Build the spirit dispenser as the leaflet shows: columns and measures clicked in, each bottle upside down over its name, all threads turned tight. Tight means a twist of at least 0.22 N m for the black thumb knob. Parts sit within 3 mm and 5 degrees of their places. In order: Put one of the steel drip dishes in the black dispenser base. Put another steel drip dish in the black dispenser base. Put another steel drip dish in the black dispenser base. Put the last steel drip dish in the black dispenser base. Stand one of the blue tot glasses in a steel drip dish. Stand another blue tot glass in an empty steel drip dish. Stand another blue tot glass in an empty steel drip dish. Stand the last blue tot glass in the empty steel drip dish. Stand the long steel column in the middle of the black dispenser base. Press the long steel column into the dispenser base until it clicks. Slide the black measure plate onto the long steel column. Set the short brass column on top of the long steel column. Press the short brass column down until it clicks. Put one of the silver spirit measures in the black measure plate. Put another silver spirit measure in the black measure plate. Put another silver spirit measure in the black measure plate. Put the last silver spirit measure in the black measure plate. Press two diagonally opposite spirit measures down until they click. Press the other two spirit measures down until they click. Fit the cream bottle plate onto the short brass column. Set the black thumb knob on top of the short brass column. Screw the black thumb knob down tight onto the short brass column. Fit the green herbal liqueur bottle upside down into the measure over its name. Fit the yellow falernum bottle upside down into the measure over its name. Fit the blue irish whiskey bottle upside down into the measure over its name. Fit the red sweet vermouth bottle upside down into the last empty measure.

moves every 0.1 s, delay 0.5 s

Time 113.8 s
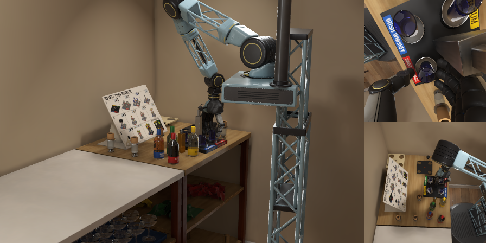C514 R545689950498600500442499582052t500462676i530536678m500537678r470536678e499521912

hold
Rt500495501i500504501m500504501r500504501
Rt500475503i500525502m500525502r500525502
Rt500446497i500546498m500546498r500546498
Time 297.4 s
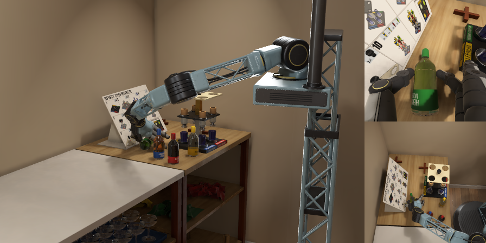C514 R459699935516571569597499477052t500461676i530601675m500537678r470597675e503603798

R499500493r500504497
hold
hold
Rt500502500m500498500
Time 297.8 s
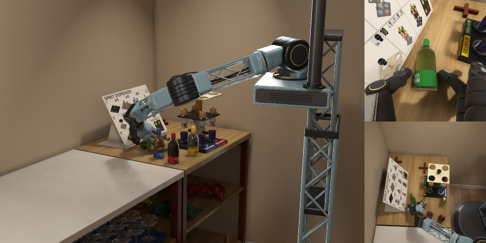C514 R457699925514571570598501479066t500454676i530614666m500543678r470617663e505604790

Rt500505500i500501499m500495500
Rt500509500m500492500
Rt500511500m500489500
Rt500501500m500499500
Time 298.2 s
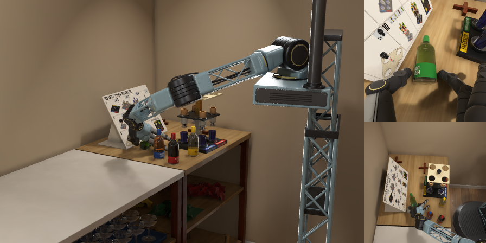C514 R457699922514571569598501479066t500454676i530624658m500543678r470625657e507604787

Rt500508498i500497503m500487497r500498502
Rt500520494i500493506m500469489r500495505
Rt500532489m500453480r500493506
R500497500t500533488i500492506m500454479r500492507
R500486500501502503500t500534488i500492506m500452479r500492506
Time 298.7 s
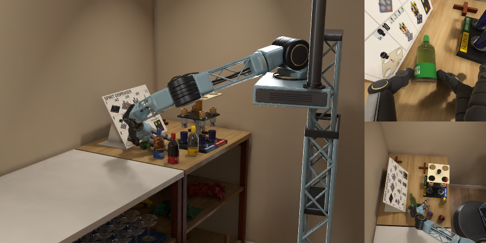C514 R457699922514571569598501479052t500461676i530625657m500537678r470625657e507604787

R500471500501506507500i500492506r500492506
R500454499502512513500i500492505m500452478r500493505
R500441499504517519500i500492505
R500435500504520521500i500492505
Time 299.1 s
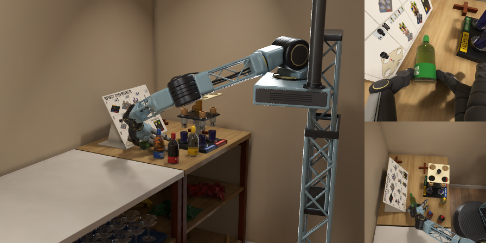C514 R457699922514571569598501479047t500463675i530619662m500533677r470620661e507604787

R500434500504521522500i500492505r500501499
R500435501504521522500
R500435500504520521500
R502435501504521521500
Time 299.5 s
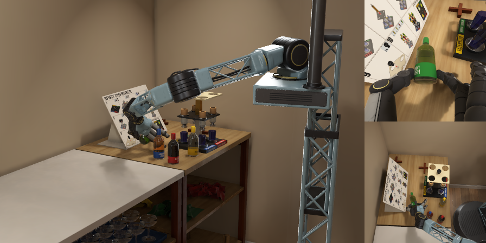C514 R457686922513571569593514468046t500464675i530609669m500534677r470608671e506595782

R506436503504522522500
R512438508504522524500
R518440512504523524500
R527445517504523524500
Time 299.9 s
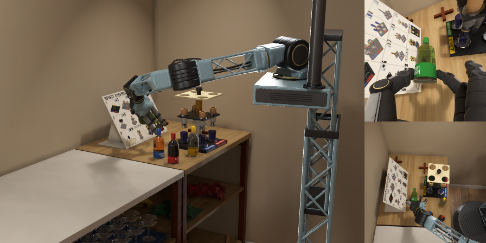C514 R457662922511572569574541446046t500464675i530601674m500534677r470604673e507585778

R533450521504523524500
R540456525503522524500
R544461527503522523500
R546466530502521522500
